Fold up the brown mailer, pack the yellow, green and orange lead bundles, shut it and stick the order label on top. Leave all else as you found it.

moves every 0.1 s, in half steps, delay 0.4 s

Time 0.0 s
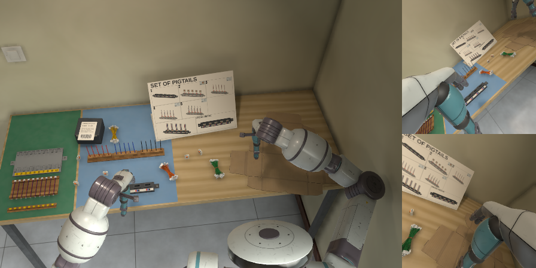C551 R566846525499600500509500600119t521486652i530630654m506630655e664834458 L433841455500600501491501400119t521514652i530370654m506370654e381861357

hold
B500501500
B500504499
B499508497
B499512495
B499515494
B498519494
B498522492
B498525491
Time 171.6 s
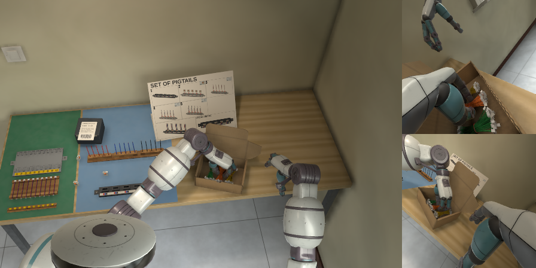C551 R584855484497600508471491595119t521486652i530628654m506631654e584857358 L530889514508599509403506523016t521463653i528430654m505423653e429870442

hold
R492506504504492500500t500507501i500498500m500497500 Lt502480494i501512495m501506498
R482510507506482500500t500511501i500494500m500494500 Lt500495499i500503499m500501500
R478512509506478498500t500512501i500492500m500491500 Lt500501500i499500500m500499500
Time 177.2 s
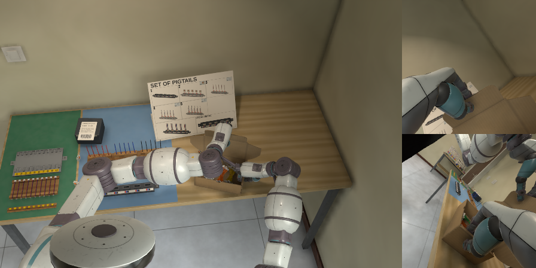C551 R553880500479593530407472521005t522540653i530564655m505567654e568865379 L531831522516573566484568429000t522450652i530433656m506432654e405833471

L503546514538500491500e501528486
L505546518538500493500e507526486
L505550522538500493500e515526487
L507544526530500493500t501482493i499514494m500505498e518520489
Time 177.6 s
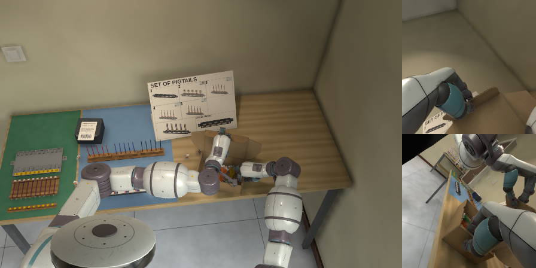C551 R553880500479593530407472522005t522540653i530564655m505567654e568866379 L531838523519553583489585448000t522451653i530433656m506432654e402839470

L509540528518500497500e518514491
L507532524e514508493
L503522514
L502514504498500500500
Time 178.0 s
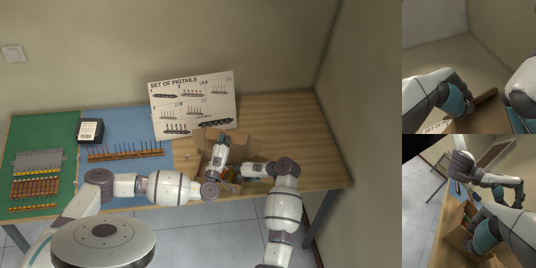C551 R553880500479593530407472522005t522540653i530564655m505567654e568865379 L532845527522526594494596474000t522452653i530433656m506432654e403844467

hold
L498502490492500504500
L493484470484500505500
L490468458476500505500e478490509
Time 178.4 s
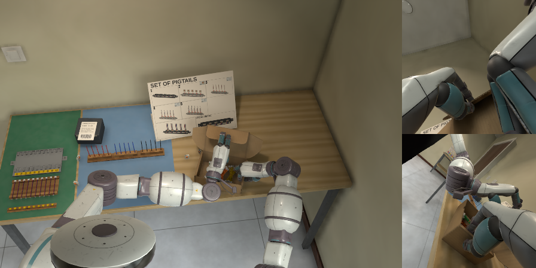C551 R553880500479593530407472522005t522540653i530564655m505567654e568865379 L533848531522520596496598481000t522452653i529432655m506432654e406846466

L491464462472500507500e482484511
L493462470470500507500e488482512
L495462476466500507500e494482510
L497468484472500507500
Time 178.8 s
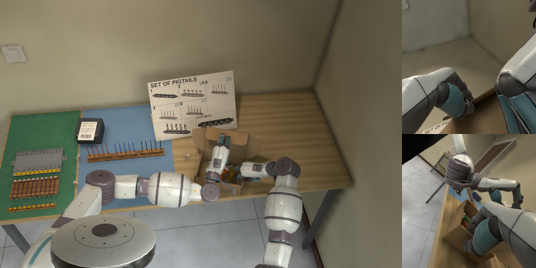C551 R553880500479593530407472522005t522540653i530564655m505567654e568865379 L532844525522528593494596472000t522452653i529433655m506432654e403845467

L498482492
hold
L500502500
hold
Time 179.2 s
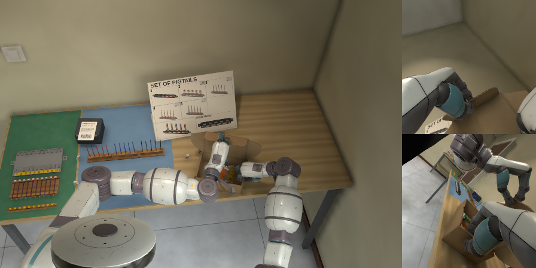C551 R554880501479593530407472522005t522540653i530564655m505567654e568866379 L531837519520549585489587452000t522451652i529433655m506433654e401841469

hold
R500498500t501514496i499489496m501495498 L498500500t501487495i500510496m500503498
Rt500505499i500496499m500498499 L498500498t500496499i500504499m500501500
R500498500t500499500i500501500m500501500 Lt500501500i500499500m500499500
hold
Rm500501500 Li500499500m500499500
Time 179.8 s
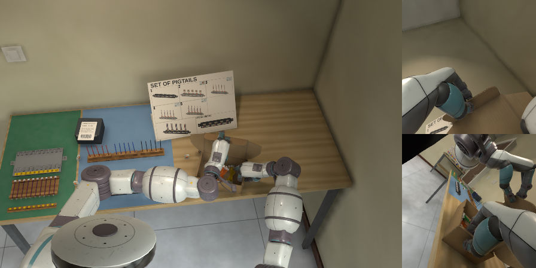C551 R554880501479593530407472522005t522540653i530564655m505567654e568865379 L531837518520550584489587451000t522451652i529433655m506432654e401841469

Rt500500499i500501500m500501500 L500498498t500501500m500499500
Rt500498500i500503500m500503500 L497490482t500503500i500497500m500497500
Rt500494500i500509499m500508500 L487480466498502500500t500508500i500489500m500493500e490496502
R500494496t500491500i500514499m500512500 L455476458486508493500t500511500i500488499m500490500e448498504
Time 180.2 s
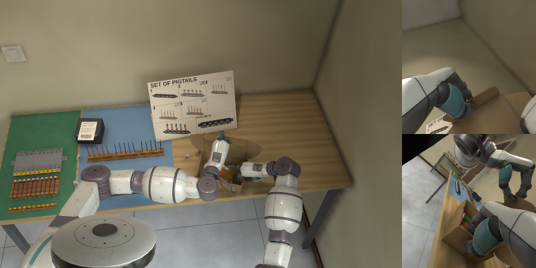C551 R554880501479593530407472522009t521537653i530565655m505568655e568865379 L530836518520550584489587451001t522453653i529431655m506431654e401841469

R502486494i500515500m500511500 L421478465474516487500t500512500i500489499m500489500e398502504
R506464488t500497500i500509500 L394494486465526481500t500507500e354504497
R513440484498500500500t500501500m501503500 L384506510459530478500e326496486
R527424483490508508500t500502500 L381514520457532478500e315484473
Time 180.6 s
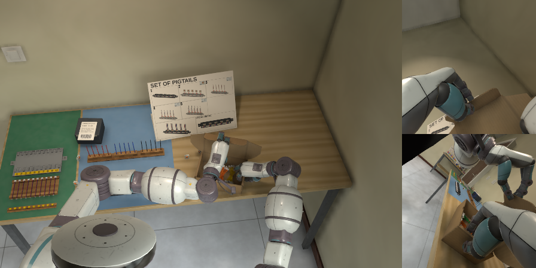C551 R554880501478593530407471522018t521534653i530571655m505574655e568865379 L528834513521551583488586450013t521458653i529424655m506426654e397841469

R540418487479520515500t500503500 L385514522455532476500e317470461
R552430500469532525500t500503500 L393516530451532474500e330458456
R554448512463538531500 L402514542447530474500e353446457
R551466518461540533500 L428516563445522474500e401444472
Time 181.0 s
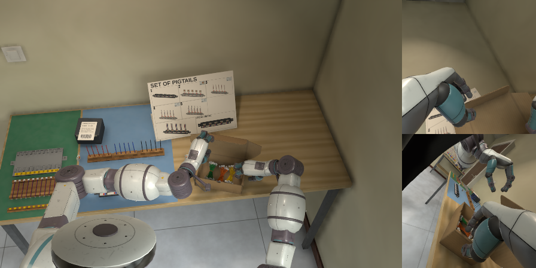C551 R556870498478593529407471523033t521529653i530583654m506583655e571862379 L507834510543566562488572431030t521467653i529416654m506417654e362840467

R549470520463538531500 L455510580445516476500e446442492
R545478516465534527500 L475510581447512478500e480444507
R539480515471532523500 L485508578453508480500e495440518
R534480513473530521500 L489508574457506484500e509446522
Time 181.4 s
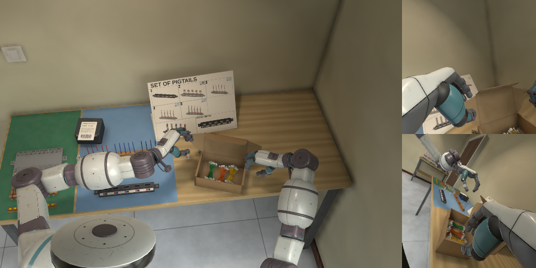C551 R566856497465593514422463551030t521532653i530583654m506583655e575854382 L486838516565572524482546413030t521467653i529416654m506417654e333830459

R533478515471534523500 L501510570464504487500e527466525
R535474523469542529500 L520516565474502489500
R535478529469548533500 L524520545486502495500
R529480533469552533500 L513508522496500498500
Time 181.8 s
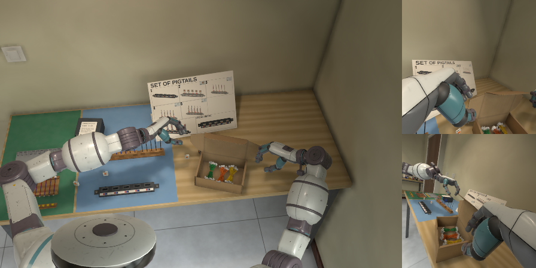C551 R575851500449586502446466577030t521533653i530583654m506583655e576850385 L482840531576565493479514403030t521467653i529416654m506417654e331818462

R521480535471554531500
R513480538473554531500 Li500501500
R500492546479546525500
R488510554485532515500
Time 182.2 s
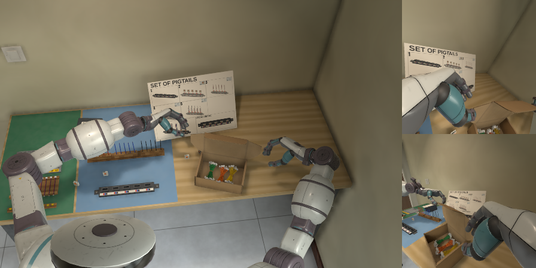C551 R581845506431572502480479596030t521533653i530583654m506583655e577848385 L486842542579558481477499403030t521467653i529416654m506417654e339817466

R486514544492516508500
R491506522
hold
hold
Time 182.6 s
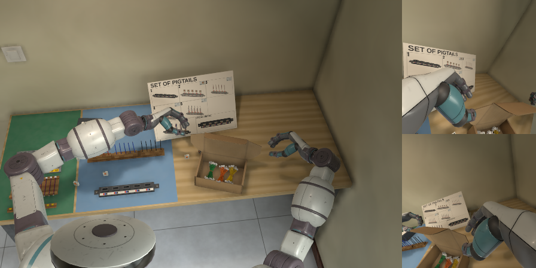C551 R582841515420558516518497598030t521533653i530583654m506583655e576851385 L485842542580557482477500403030t521467653i529417654m506417654e338818466

hold
R500502500500502500500
hold
L500502502
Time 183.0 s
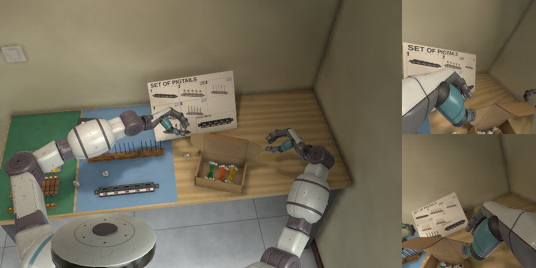C551 R581843520420557518522500598030t521533653i530583654m506583655e575850387 L485842542580557482477500403030t521467653i529417654m506417654e338818466

L500502500
hold
hold
R496504502m500499500 L504502500t500501500m500499500
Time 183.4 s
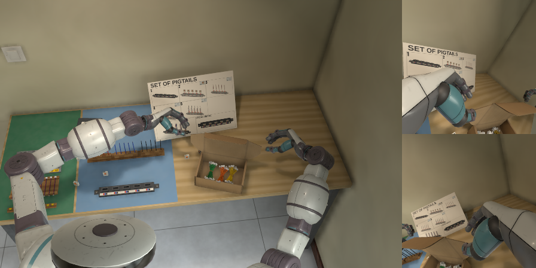C551 R581843520420557519523500597030t521533653i530583654m506583655e575851386 L485842542580557482477500403030t521467653i529417654m506417654e338818466

R478516511500498500500t500503500i500497500m500496500 L522516495t500498500i500503500m500503500
R459532519t500504500i500496500m500495500 L544532492500498500500t500496500i500504500m500504500
R451538518500498500500t500504500i500496500m500495500 L552538490i500504500e538522511
R456534512t500504500i500496500m500495500 L546534490t500497500i500504500m500504500e534518509
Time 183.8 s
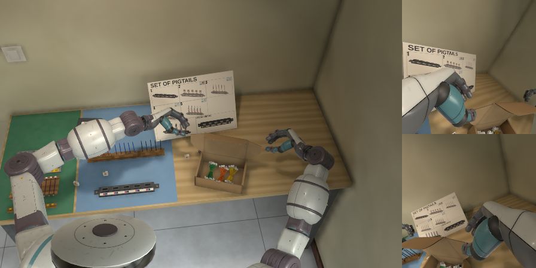C551 R581843519420557519523500597030t521533653i530583654m506583655e575851386 L485842542580557482478500403030t521467653i529417654m506417654e339818466

R474518505t500503500i500496500m500495500 L528518493t500497500i500504500m500504500
R492504500t500504500i500496500m500494500 Li500505500m500504500
Rt500504500i500495500m500494500 Lt500497500i500505500m500504500
Rt500504500i500495500m500494500 Lt500497500i500505500m500504500
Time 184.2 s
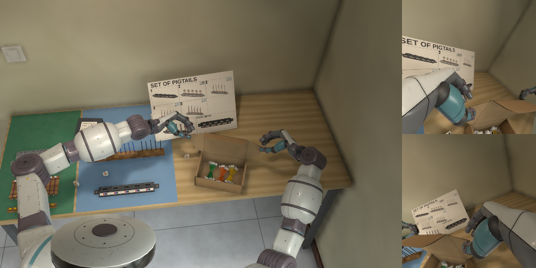C551 R574848522420557518521500598022t522536653i530579654m506578655e572854387 L493848541580557482478500402023t522464653i529421654m506420654e344821467

Rt500504500i500495500m500494500 Li500505500m500504500
Rt500504500i500495500m500495499 Lt500497500i501505500m500504500
R500500500t499504500i500495500 Lt499497500i501505500m500504500
Rt499499500i500495500 Lt499497500i500505500m500504500
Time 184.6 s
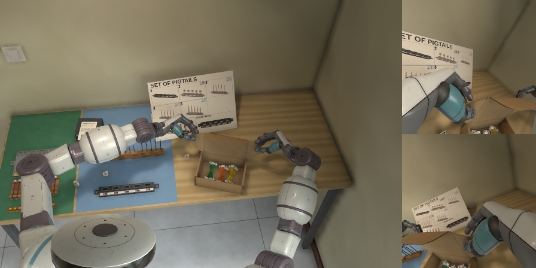C551 R570851523420557518521500598012t522541653i530574655m506571655e570856387 L497850540580557482478500402015t522461653i529426655m506425654e347823468

Rt500504499i499498499m500498499 Lt500497501m500504501
Rt501509497i499496497m500496498 L500498498t500496500m500504500
Rt502514496i499494497m500495498 Lt500498500i500503499m500500499
Lt501494498i500507498m500500499
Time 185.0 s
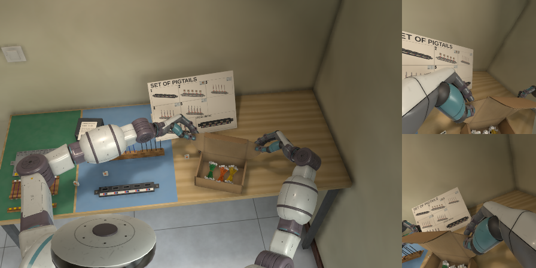C551 R570851523420557518521500598001t522545653i530567655m506566655e570856387 L497850540580557482478500402005t521457653i530433655m506431654e347823468

Rt501512496m500495498 L500500500t501489496i500510496m500502498
Rt501512496i500493497m501494497 Lt501488496i499510496
R498500494500508500500 L500500494500492502500t501487496i499512496m500504499
R497500484500522500500 L499500482500478502500
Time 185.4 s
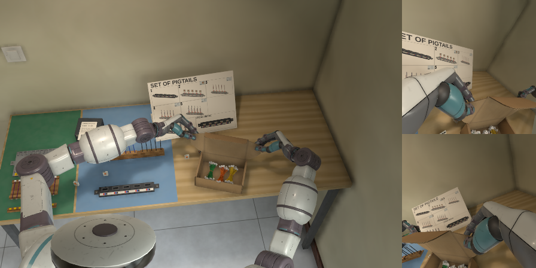C551 R570851523420557518521500598000t522547653i529566654m506565654e570856387 L496850540580557482478500402001t521456653i530435655m506434654e347823468

R493500474500532500500 L499500472500468500500
R487500472500536500500 L501498470500462498500i499510496
R485500475500538502500 L505498472502462500500e516552487
R481500479500538502500e498538440 L509498472502462500500e526546491
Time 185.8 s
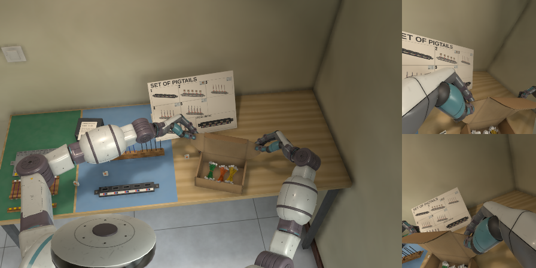C551 R570851523420557519523500597000t522547653i529565654m506565654e570857386 L496850540580558484481500402000t521454653i530436655m506435653e346823468

R477500479500536502500e492536450 L513500472500462498500e538544495
R473500481502536502500e481538461 L517500471500462498500
R469500485502536502500 L521500471500462500500
R466502487500536500500 L523498473500462500500
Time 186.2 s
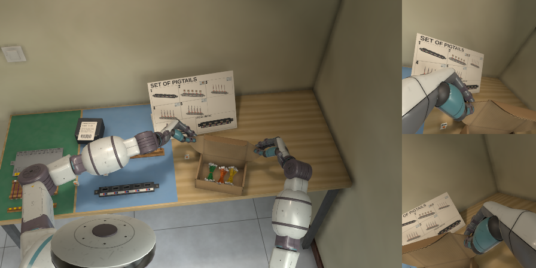C551 R569850518430558542551500586000t521547653i529565653m506566655e571868368 L496850534581558508509500400000t520454653i529437655m506434654e348836463

R466502489500536500500 L525500473500462500500
R462502491500536500500i500491497m500497499 L529502475502462500500t504488496m500506497e586528507
R458502490500536500500 L533502473502462500500e596522507
R454504492500536500500 L537502471500462500500e602522504
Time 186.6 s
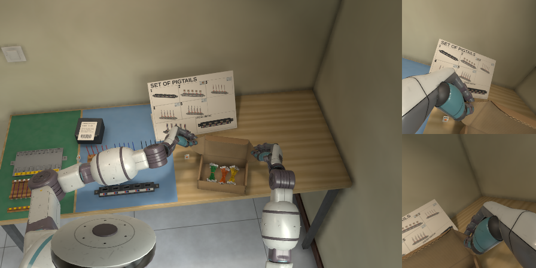C551 R565850514444557560573500569000t522547653i529568654m507564653e566877362 L497849530576558530537499407000t520454653i529437655m506433654e359844463

R452506492500534502500 L539504469500462500500m500502499e606520500
R452510490502534502500 L539508467502462500500m500499500e606520496
R457514484504528502500 L533514465504470498500e582522489
R467524475508514502500 L520522459506486494500t499487496m500501500e537524485
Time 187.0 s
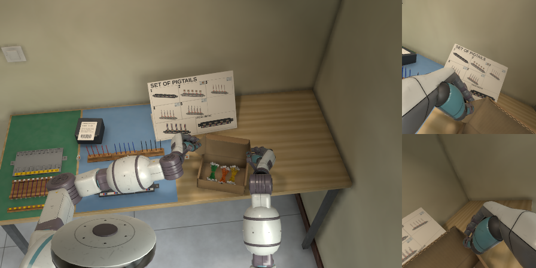C551 R560850512463557574589499545000t523546653i529569654m506563654e552886364 L501850526565557550561500421000t521454653i529434656m506437653e376850464

R475532469512502504500t497513496 L508530458510498492500e499536476
R479542469516496507500 L503540460514504491500e485558461
R483548473520494507500 L503546466516506487500e480572449
R487554476524492509500 L501552472519506483500e472576441
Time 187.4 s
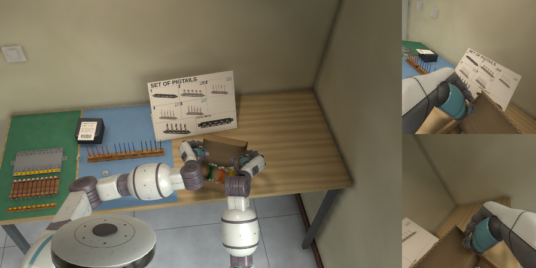C551 R554851509481554582597499523002t524546653i530570655m506566655e538894364 L506851520552554566579500439001t524455653i529430657m506436653e391854462

R491556480524492509500 L499554476519508483500t500485495e470572437
R493554486522492509500 L501552482518508487500e472566437
R494548490520492507500 L501546486516508487500e476560439
R494546490518494507500t501514495m500492496 L501544486515506487500e480554439
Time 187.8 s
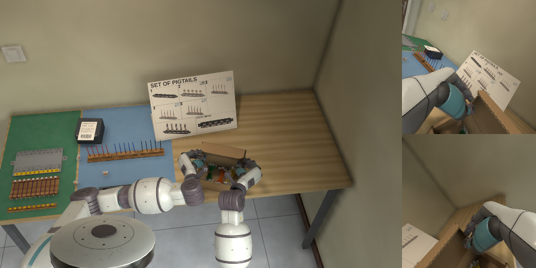C551 R552857501481540590598499522003t522545653i530570655m506566655e531901348 L505857512556541572579500439002t523456654i530430657m506437653e387868452

R496540494514496507500 L500536490510506490500e484542451
R494526500 Le491522474
R496514504500496502500t503515495i500492497 L506510500
hold
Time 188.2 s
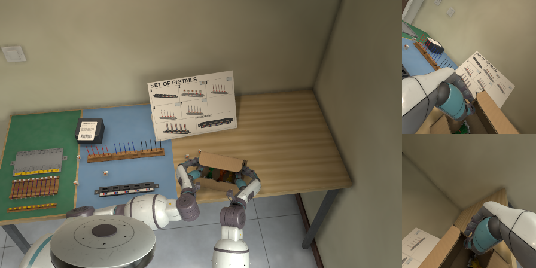C551 R551865497476523594597499525003t520545654i530569655m506567656e524905335 L503865508561524575577500437003t522457654i530431656m505436654e382881439

hold
Lt503485495m501503498
Rt502509498i499496499m500496499
Rt500501500i500499500m500499500
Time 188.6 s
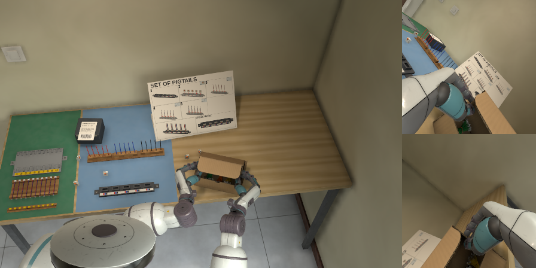C551 R551868495475517595597499526003t520544653i530568654m506567655e521906333 L502868507563519575577500436002t521456653i530431656m505436654e381884435

Rt500499500i500501500m500501500
hold
Rt500500499i500501500m500502500 L506504500
Rt499500500m500502500
R498504498t499496500i500503500m500505500
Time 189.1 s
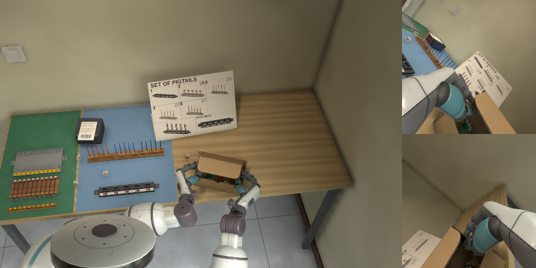C551 R551868495475517595597499526004t520543654i530568654m505567655e521906333 L502868507563519576577500436003t522456653i530432656m506435653e381884435

R500502488t500492499i500508499m500510499
R507500476498498500500t501490499i499512498m500513499e521494473 Lt504485495
R515498461500496500500t501490500i499515499m500513500e542488455 L504502500500502500500
R532494455500488500500t501490500i498516499m500511500e570476443
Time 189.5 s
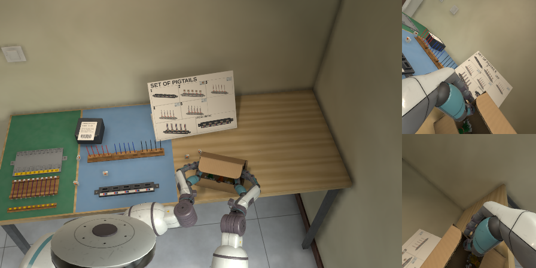C551 R551868496474518595596500526008t520541653i531571655m506569655e522906333 L503868507563519575577500436002t521456653i530432656m506435653e381884435

R551486462498478498500t501490500i499510500m500511500e612454442 L504504498
R567482470498470496500t501490500i500507501m500511500e646428443
R561474478494466492500t500491500i501505501m500509500e660408452
R536460487491462484500t500495500e661392470
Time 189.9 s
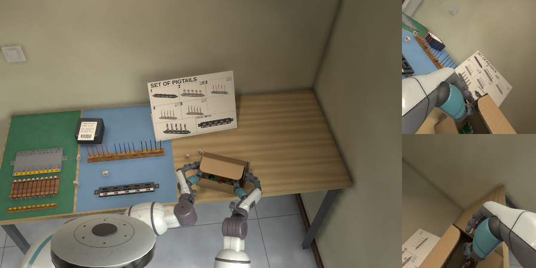C551 R552868490473518594596500528032t521531653i530584653m506582654e526905327 L503868507563519575576500436000t522455653i530434656m506435653e381884436

R516450495487462476500t500498500i500501500e655378486 L500502500
R498442502481462467500e640372507
R478430509477458459500e617380534 Lt505486496i500511496m500504498
R464422513476456453500e586404563
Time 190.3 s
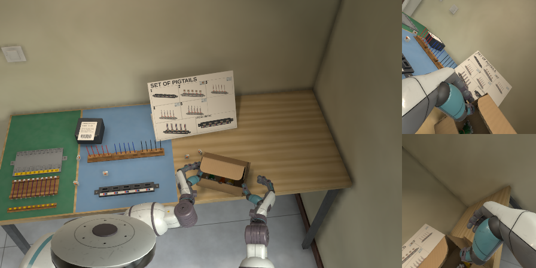C551 R564863483453523585587497549059t521518653i530598654m505597654e562886314 L503868507563519575576500435000t522455653i530434656m506435653e382884436

R455422514476456449500e553434586
R447426518476458447500e524466613
R439434524476462445500e499488638
R423460535478472441500e487490642
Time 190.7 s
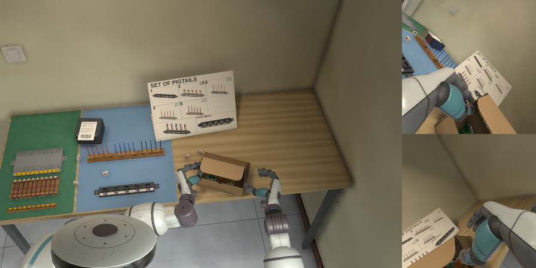C551 R561851483440547564567485573060t521517653i530598654m505598654e585863321 L503868507563519575576500435000t522455653i530434656m506435653e382884436

R408490547486486439500e481482631
R402514552492496438500e474486621
R400528552496502440500e460494617
R410530551496504448500
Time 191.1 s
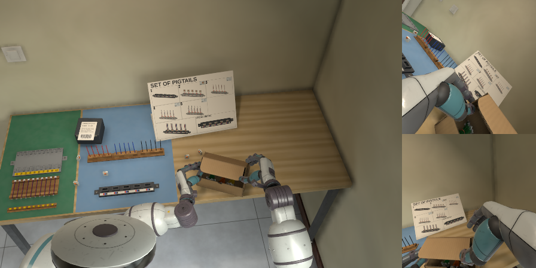C551 R549838486451579537536479591060t521517653i530598654m505598654e587859347 L503868507563519575576500435000t523455653i531434656m506436653e382884436

R428532545492504458500
R457532532485502475500
R483530521476500493500
R499528516472500503500
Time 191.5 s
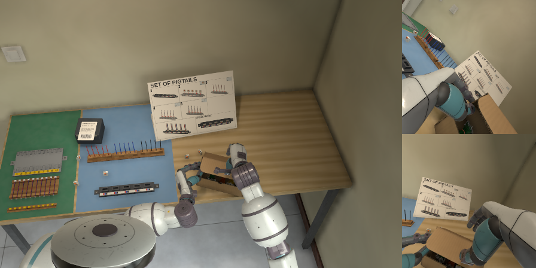C551 R533841495485594531524474593060t521517653i530598654m506598654e582857366 L503868507563519575576500435000t523455653i531434656m506436653e382884435

R503528516472500507500
R502522512478500505500
Rt500501500
hold
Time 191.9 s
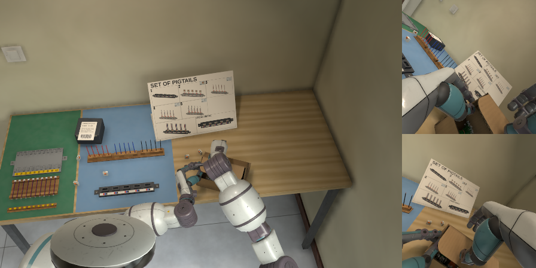C551 R523848502504598519521480596060t521517653i530598654m506598654e574855383 L503868507563519575576500435000t523455653i531434656m506436653e382884435

hold
R502500500
Lt504486496
Lt502493498i499505498m500502499
